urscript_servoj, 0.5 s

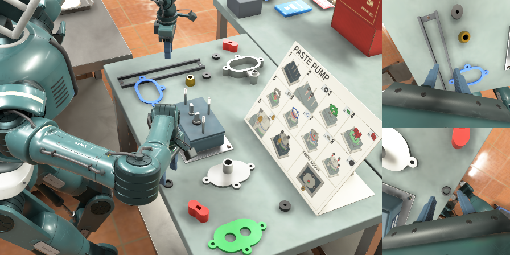R joints 94 40 -110 117 -96 73 -66, 382 -141 49, 0 0 -100, -60 -80 0, 52. L joints 112 66 -124 99 -83 75 16, 449 375 103, 1 0 -100, -25 -97 0, 36. Torso joints 363. Base. Camera 303 -1039 1044, 12 73 -68, 99 -16 0
servoj([1.6346, 0.7035, -1.9243, 2.0403, -1.6682, 1.2690, -1.1594]) # right
rq_move(135) # right
servoj([1.9615, 1.1463, -2.1585, 1.7363, -1.4513, 1.3142, 0.2739]) # left
rq_move(172) # left
set_torso([0.363])
set_base([0.000, 0.000, 0.0000])

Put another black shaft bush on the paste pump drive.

servoj([1.5628, 0.6746, -1.9740, 1.9928, -1.7493, 1.2094, -1.1581]) # right
servoj([1.9618, 1.1443, -2.1580, 1.7343, -1.4497, 1.3153, 0.2731]) # left
set_base([0.000, 0.000, 0.0001])
